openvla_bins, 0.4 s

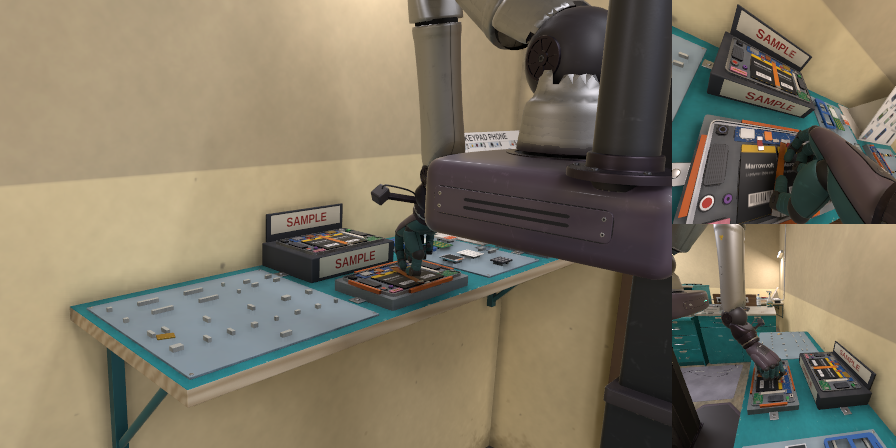R 136 96 1142, -2 98 21, -21 -21 96, 11, tips 18 28 106, 18 66 108, 6 43 74, -10 40 66, -21 39 59. Base. Camera 355, 3 -98 -21

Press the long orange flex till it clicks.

127 131 128 129 127 128 30 128 128 128 128 128 128 128 128 128 128 128 128 128 128 128 128 128 128
